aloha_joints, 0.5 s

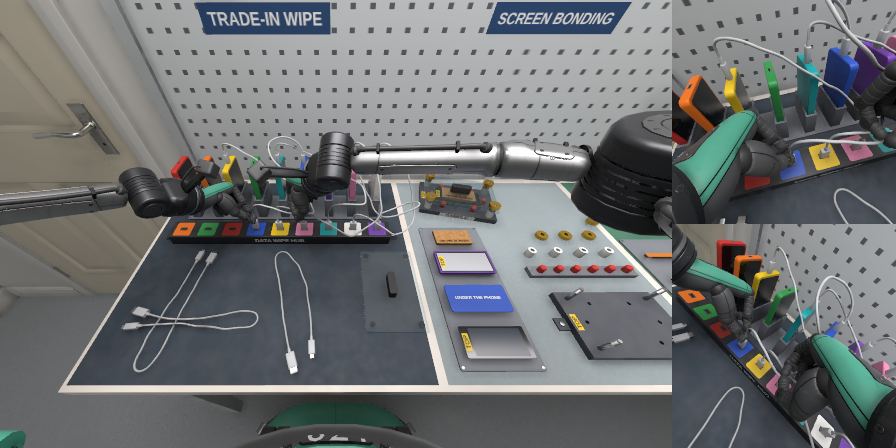R joints 93 23 -99 100 56 -54 74, 491 89 105, -7 20 -98, 94 35 1, 0, tips 18 40 107, 19 53 108, 7 44 64, -10 43 57, -22 42 52. L joints 107 67 -125 110 64 -25 75, 518 202 67, 1 -48 -88, -99 -9 4, 0, tips 17 -41 125, 18 -51 126, 6 -45 63, -10 -43 56, -22 -42 51. Torso joints 285. Base. Head 0 43. Camera 115 -1 489, 67 0 -74, 0 -100 0
[1.864, 1.167, -2.177, 1.918, 1.117, -0.439, 1.305, 0.00, 0.017, -0.041, 0.125, 0.018, -0.051, 0.126, 0.006, -0.045, 0.063, -0.010, -0.043, 0.056, -0.022, -0.042, 0.051, 1.630, 0.402, -1.729, 1.748, 0.976, -0.942, 1.286, 0.00, 0.018, 0.040, 0.107, 0.019, 0.053, 0.108, 0.007, 0.044, 0.064, -0.010, 0.043, 0.057, -0.022, 0.042, 0.052, 0.285, 0.000, 0.000, 0.000, -0.001, 0.756]

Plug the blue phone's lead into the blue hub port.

[1.832, 1.150, -2.184, 1.894, 1.090, -0.424, 1.323, 0.00, 0.017, -0.059, 0.118, 0.020, -0.033, 0.118, 0.006, -0.045, 0.063, -0.010, -0.043, 0.056, -0.022, -0.042, 0.052, 1.630, 0.397, -1.728, 1.736, 0.984, -0.940, 1.277, 0.00, 0.019, 0.045, 0.104, 0.020, 0.048, 0.105, 0.007, 0.044, 0.064, -0.010, 0.043, 0.058, -0.022, 0.042, 0.052, 0.285, 0.000, 0.000, 0.000, 0.000, 0.755]
